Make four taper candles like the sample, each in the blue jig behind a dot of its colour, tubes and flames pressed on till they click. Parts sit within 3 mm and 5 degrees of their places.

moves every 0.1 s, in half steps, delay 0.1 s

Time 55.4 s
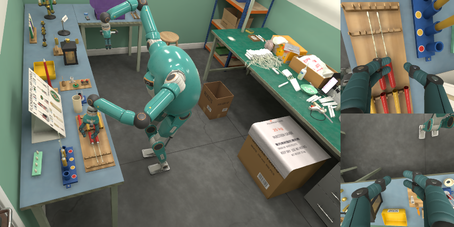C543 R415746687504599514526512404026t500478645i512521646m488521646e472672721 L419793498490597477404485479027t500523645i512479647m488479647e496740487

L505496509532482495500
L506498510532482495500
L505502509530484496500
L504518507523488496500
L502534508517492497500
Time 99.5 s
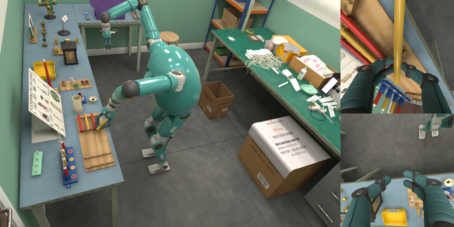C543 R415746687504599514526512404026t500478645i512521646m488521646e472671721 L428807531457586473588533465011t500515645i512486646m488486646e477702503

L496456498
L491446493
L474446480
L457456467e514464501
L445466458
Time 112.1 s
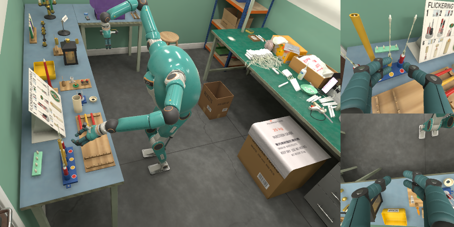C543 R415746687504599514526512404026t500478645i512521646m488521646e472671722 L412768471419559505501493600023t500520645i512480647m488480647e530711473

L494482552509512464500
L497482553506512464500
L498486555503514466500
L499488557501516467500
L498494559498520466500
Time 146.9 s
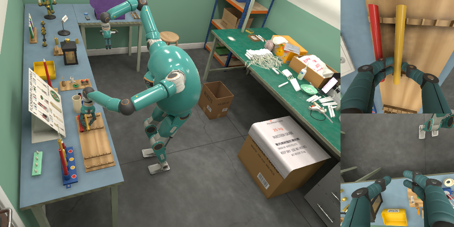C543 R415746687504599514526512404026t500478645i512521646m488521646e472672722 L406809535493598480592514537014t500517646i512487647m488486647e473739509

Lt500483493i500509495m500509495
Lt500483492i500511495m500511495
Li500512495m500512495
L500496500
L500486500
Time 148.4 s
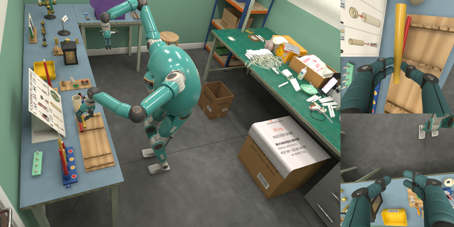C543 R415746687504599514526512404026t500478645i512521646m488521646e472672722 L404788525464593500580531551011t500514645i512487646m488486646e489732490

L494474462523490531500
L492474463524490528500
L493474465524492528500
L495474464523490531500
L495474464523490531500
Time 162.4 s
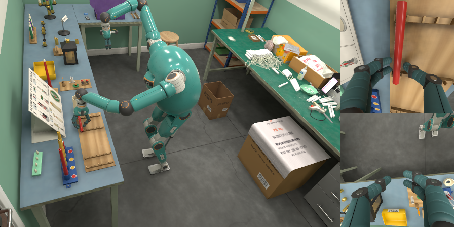C543 R415746687504599514526512404026t500478645i512521646m488521646e472672722 L397810531493598480592514538022t500520645i512481647m488481646e472748518

Lt500495500i500505500m500504500
Lt500501500i500505500m500505500
Lt500497499i500503499m500502499
L500500500t500491496i500506497m500506498
Lt500483493i500509495m500509496
Lt500483492i500511495m500510495
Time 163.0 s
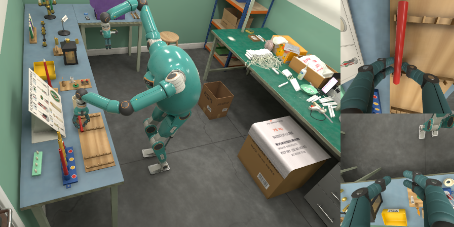C543 R415746687504599514526512404026t500478645i512521646m488521646e472672722 L397809531493598480592514538013t500516646i512487647m488486646e472748518

Lt500484493i500512495m500511495
L500494500
L500484500m500511496
L500464500
L499444498501500502500
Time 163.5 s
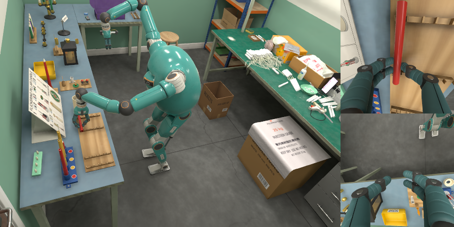C543 R415746687504599514526512404026t500478645i512521646m488521646e472672722 L397808531493598480592514538011t500514645i512487646m488486646e471747518

L498432492505496509500
L494434482511490519500e522490459
L493444476517486525500
L492454472521484527500
L491458473522484529500
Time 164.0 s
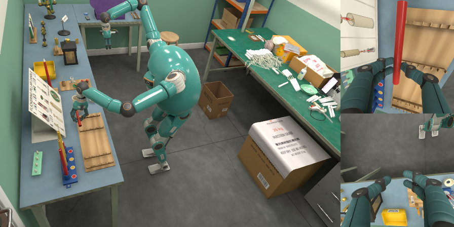C543 R415746687504599514526512404026t500478645i512521646m488521646e472671722 L396792528482598487587522545011t500514645i512487646m488486646e475744509

L491460473522484529500
L491460473519484528500
L491462473519484528500
L492462475520484530500
L492460475522484529500
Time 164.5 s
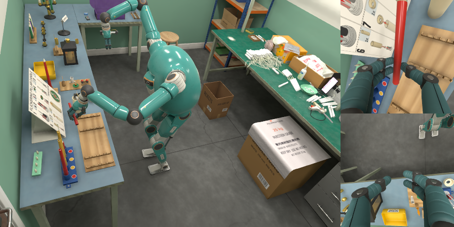C543 R415746687504599514526512404026t500478645i512521646m488521646e472671722 L393780521455590502570533563011t500514645i512487646m488486646e488746496

L492460475521484527500
L491460473520484530500
L492462472520484530500e539526484
L492462472519484528500
L492460472519484528500
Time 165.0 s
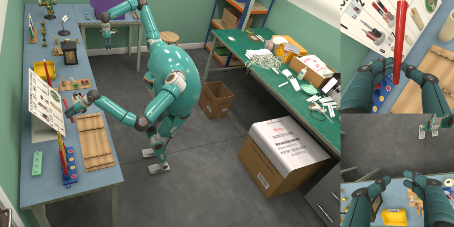C543 R415746687504599514526512404026t500478645i512521646m488521646e472671722 L390770515435575508552536578011t500514645i512487646m488486646e497750491

L494458471520484530500
L498460469521484527500
L498458469521482527500
L498456466519480528500
L500456465519480528500
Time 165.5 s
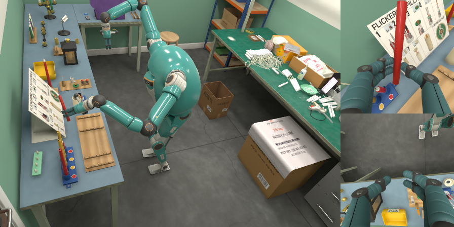C543 R415746687504599514526512404026t500478645i512521646m488521646e472671722 L388759507416554509530531590011t500514645i512487646m488486646e505756489

L503454463519482528500
L508452458520480525500
L513448452520478525500e515530510
L518444445519476524500
L523442442518474522500
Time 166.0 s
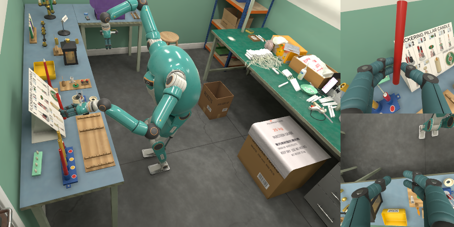C543 R415746687504599514526512404026t500478645i512521646m488521646e472672722 L390745496405531500506518598011t500514645i512487646m488486646e511762489

L526436438518474522500
L513452443517478518500
L488474453513484513500
L473494470508490509500
L473506486
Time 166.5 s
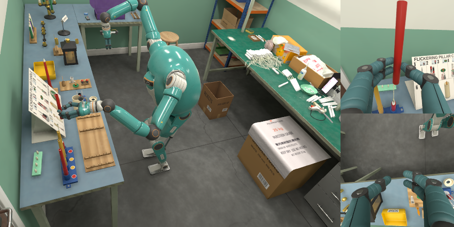C543 R415746687504599514526512404026t500478645i512521646m488521646e472672722 L393732481402515484484502599011t500514645i512487646m488486646e511765491

L482508497
hold
hold
L500500500
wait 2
L499504498t500478489i500518492m500517493
L497508499t500475487i500520491m500519492
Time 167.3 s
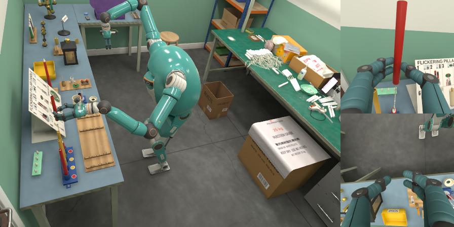C543 R415746687504599514526512404026t500478645i512521646m488521646e472672722 L389733479403514482482500598011t500514645i512487646m488486646e508766493

L497514499i500521491m500520492
L497518499
L497524499
L496528500
L498536501
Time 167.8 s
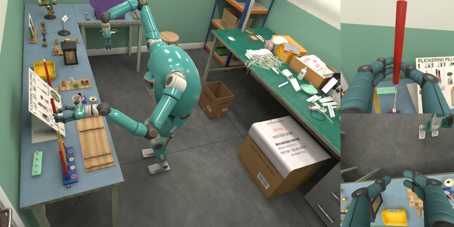C543 R415746687504599514526512404026t500478645i512521646m488521646e472672722 L388737478403514482482500598010t500514645i512487646m488486646e509767494

L500546500502498499500
L499562498
L499572498
L500584500
L500586500
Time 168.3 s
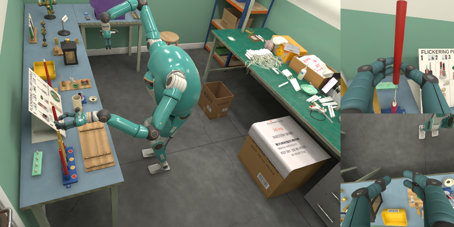C543 R415746687504599514526512404026t500478645i512521646m488521646e472672722 L388753478403514482481500598010t500514645i512487646m488486646e513775498

L500584500
L500572500
L500552500
L500532500
L500514500
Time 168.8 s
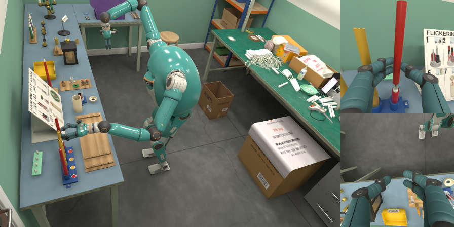C543 R415746687504599514526512404026t500478645i512521646m488521646e472672722 L388771478403514482482500598010t500514645i512487646m488486646e516780502

hold
hold
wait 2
L498506501499500498500
L499514503
L499520503
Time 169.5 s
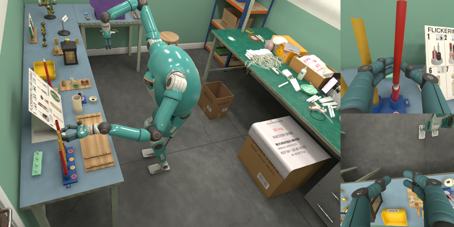C543 R415746687504599514526512404026t500478645i512521646m488521646e472672722 L388773478403515482481500598010t500514645i512487646m488486646e516780502

L500522500
L500520500
L500520500
L500520500
L500520500
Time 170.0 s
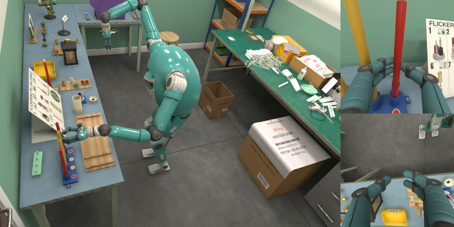C543 R415746687504599514526512404026t500478645i512521646m488521646e472672722 L388778479403515482482500598010t500514645i512487646m488486646e517781503

L500524500
L502526499
L502526499
L501522497
L499512498
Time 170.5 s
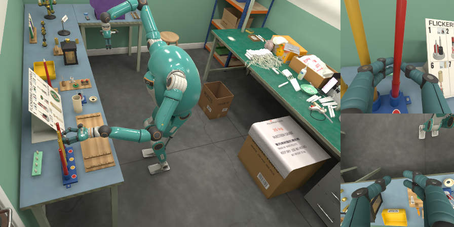C543 R415747687504599514526512404026t500478645i512521646m488521646e472672722 L388779479402513482482501598010t500514645i512487646m488486646e517782504

L500504500
L500502500
hold
hold
hold
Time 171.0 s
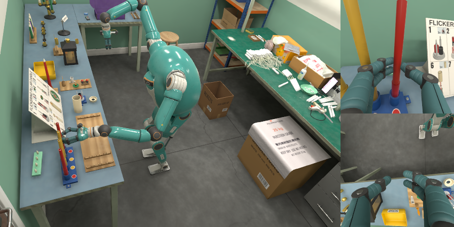C543 R415746687504599514526512404026t500478645i512521646m488521646e472672722 L388779479403514482482501598010t500514645i512487646m488486646e517782503

E493500
E475500
Li500521490m500520490 E447500
E415500
E386500
E362500
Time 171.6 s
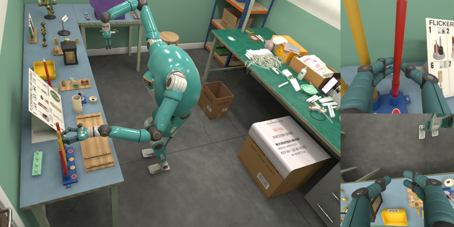C543 R415746687504599514526512404026t500478645i512521646m488521646e472672722 L388779479403514482482501598010t500514645i512487646m488486646e517781503

E347500
E339500
L501504498 E341500
E353500
L500504500500500498500 E374500
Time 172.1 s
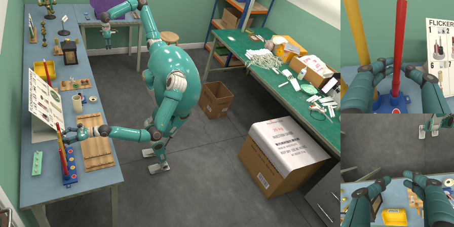C543 R415746687504599514526512404026t500478645i512521646m488521646e472672722 L388779479403514482482501598010t500514645i512487646m488486646e517781503

L500504500 E402500
E434500
hold
hold
hold
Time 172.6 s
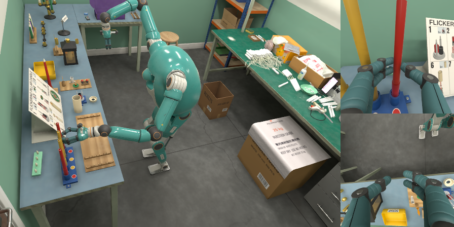C543 R415746687504599514526512404026t500478645i512521646m488521646e472672722 L388779479403515482482501598010t500514645i512487646m488486646e517781503

hold
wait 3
Rt500502500i500499500m500499500 Lt500487495i500511496m500510496
Rt500507498i500495499m500495499 Lt500499500i500501500m500501500
Rt500502500i500498500m500498500 Lt500501500i500499500m500499500
Rt500507498i500494499m500494499 Lt500502500i500497500m500497500
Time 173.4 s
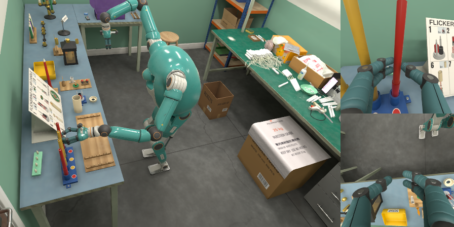C543 R415746687504599514526512404020t500482645i512519646m488519646e472672722 L388779479403515482482501598013t500515646i512486647m488485646e517781503

Rt500497501i500501501m500501501 Lt500503499i500496499m500496499
Ri500502501m500502501 Lt500503500m500496500
Lt500503500i500496500m500498500
Lt500503500
R498504501498500501500i500501500m500501500 L504498500m500499500
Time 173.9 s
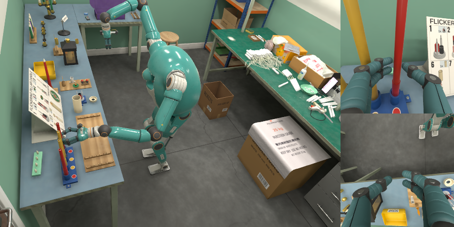C543 R415746687504599514526512404022t500480645i512519647m488519647e472672722 L388779479403515482482501598021t500519645i512481646m488481646e517781503

R494510505496500502500 L514496502
R488518511493498504500 L532494506
R480530517487496505500 L553488511
R472544525479496508500 L573482515503502496500
R463558532476496510500 L584474520506506490500e573500481
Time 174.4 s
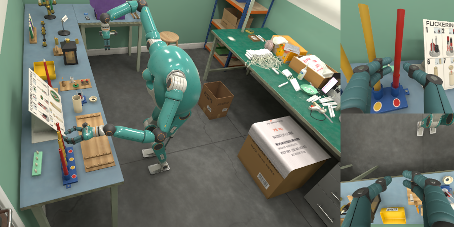C543 R411751690501600506527506404023t500479645i512519647m488519647e472676725 L396777480403516482482500598024t500521645i512480646m488480646e523784503

R457564535472494512500 L591466523511510483500
R456568536471494513500 L596462525515514477500
R461560533475496513500 L598458529515518472500
R467550528479496511500 L599458531514520470500
R476536519484496508500 L599458531511520470500
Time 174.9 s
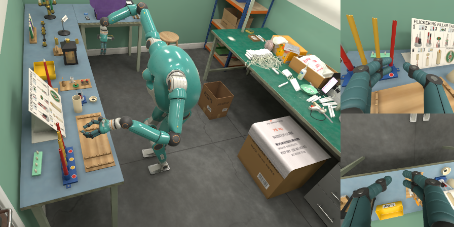C543 R401768698491598482532486406023t500479645i512519647m488519647e472683731 L422768487407535495492492599024t500521645i512480646m488480646e544776492

R484524513489498505500 L599458531508520471500e568420457
R492514506 L600456530503520471500e564422467
L598458529502520472500e560426476
L598458529500522473500e550432484
R500500500500500500500 L597458527500522473500
